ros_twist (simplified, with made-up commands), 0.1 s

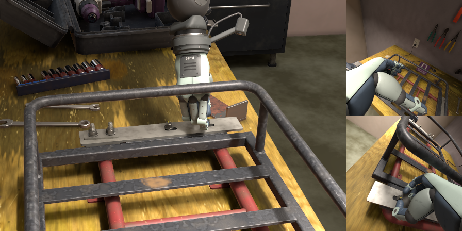R 526 -138 978, -20 7 -98, 67 74 -8, 9, tips 14 24 91, 15 55 92, 6 37 62, -8 33 56. L 517 160 1352, 33 -78 -53, -86 -48 17, 81, tips 13 10 103, 18 -89 104, 3 -89 105, -11 -90 102. Camera 1046 505 1470, -50 -71 -50, -83 56 2

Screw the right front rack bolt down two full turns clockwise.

right_twist: {linear: {x: 0.000, y: 0.000, z: 0.000}, angular: {x: 0.00, y: 0.00, z: 0.00}}
right_gripper: {position: 0.003}
right_thumb: {thumb_x: 0.000, thumb_y: 0.000, thumb_z: 0.000}
right_index: {index_x: 0.000, index_y: 0.000, index_z: 0.000}
right_middle: {middle_x: 0.000, middle_y: 0.000, middle_z: 0.000}
right_ring: {ring_x: 0.000, ring_y: 0.000, ring_z: 0.000}
left_twist: {linear: {x: 0.000, y: 0.000, z: 0.000}, angular: {x: 0.00, y: 0.00, z: 0.00}}
left_gripper: {position: 0.081}
left_thumb: {thumb_x: 0.000, thumb_y: 0.000, thumb_z: 0.000}
left_index: {index_x: 0.000, index_y: 0.000, index_z: 0.000}
left_middle: {middle_x: 0.000, middle_y: 0.000, middle_z: 0.000}
left_ring: {ring_x: 0.000, ring_y: 0.000, ring_z: 0.000}
